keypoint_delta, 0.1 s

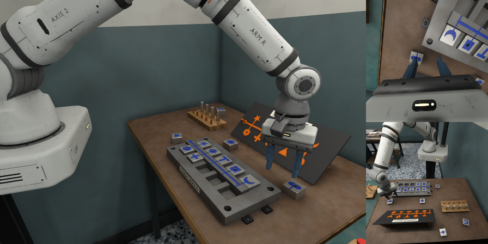R 239 332 446, 0 100 0, -82 0 58, 51. Base. Camera 400, -2 40 92, 100 4 0

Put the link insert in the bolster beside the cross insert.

R522502488488500485517501515 B500500500
